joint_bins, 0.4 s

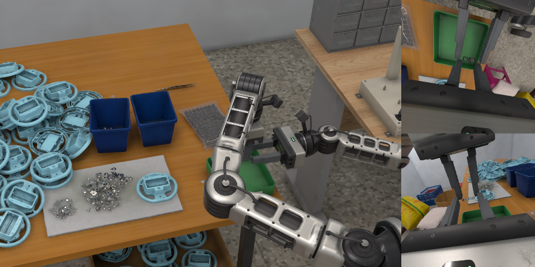R joints 66 -6 -71 58 -38 31 -82, 487 272 132, 0 100 0, 100 0 0, 38. L joints 101 51 -83 84 96 -106 125, 488 298 143, 0 0 -100, -100 0 0, 26. Torso joints 218. Camera -650 806 1304, 71 -24 -66, -30 -95 3

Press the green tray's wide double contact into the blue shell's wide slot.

128 128 128 128 128 128 128 0 128 128 128 128 128 128 128 48 128
